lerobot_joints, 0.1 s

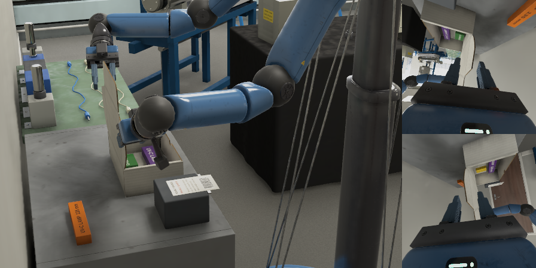R joints 9 41 50 55 -97 -94, 658 -119 1100, 1 82 -57, -100 1 0, 40. L joints 27 30 69 56 -105 -89, 603 286 1097, 22 -79 -58, 96 27 0, 40. Torso joints 845. Base. Camera 639 1623 1701, -14 -90 -41, -99 16 -2
{"right_j1.pos": 8.6, "right_j2.pos": 40.7, "right_j3.pos": 50.4, "right_j4.pos": 55.0, "right_j5.pos": -97.2, "right_j6.pos": -93.8, "right_grip.pos": 42, "left_j1.pos": 27.4, "left_j2.pos": 30.2, "left_j3.pos": 68.7, "left_j4.pos": 55.9, "left_j5.pos": -104.8, "left_j6.pos": -89.5, "left_grip.pos": 43, "t1.pos": 845.0, "forward.pos": 0.0, "left.pos": 0.0, "turn_left.pos": 0.0}

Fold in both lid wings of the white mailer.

{"right_j1.pos": 7.4, "right_j2.pos": 39.8, "right_j3.pos": 50.5, "right_j4.pos": 54.8, "right_j5.pos": -95.7, "right_j6.pos": -93.8, "right_grip.pos": 42, "left_j1.pos": 26.2, "left_j2.pos": 29.5, "left_j3.pos": 67.9, "left_j4.pos": 55.8, "left_j5.pos": -103.0, "left_j6.pos": -89.9, "left_grip.pos": 43, "t1.pos": 845.0, "forward.pos": -0.1, "left.pos": 0.0, "turn_left.pos": 0.0}
